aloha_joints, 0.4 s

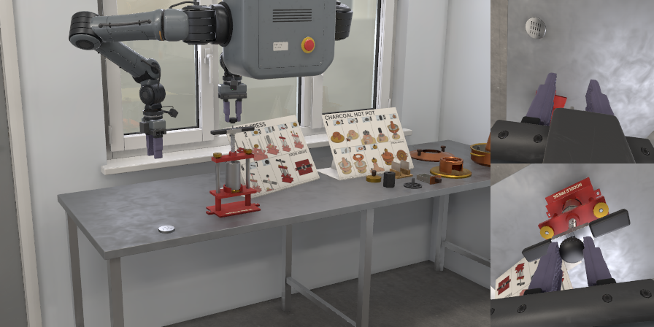R joints 103 6 -113 120 -65 1 -146, 310 -4 1108, 0 0 -100, 22 98 0, 31. L joints 90 58 -124 123 -60 -18 -114, 331 289 1006, 0 0 -100, 99 11 0, 42. Torso joints 609. Base. Camera -1715 1017 1529, 86 -45 -25, -47 -88 0
[1.567, 1.015, -2.167, 2.145, -1.049, -0.314, -1.990, 0.45, 1.794, 0.107, -1.976, 2.095, -1.134, 0.013, -2.549, 0.33, 0.609, 0.000, 0.000, 0.000]

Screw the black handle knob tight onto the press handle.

[1.567, 1.015, -2.167, 2.145, -1.049, -0.314, -1.990, 0.45, 1.781, 0.104, -1.986, 2.088, -1.127, 0.000, -2.553, 0.21, 0.609, 0.000, 0.000, 0.000]
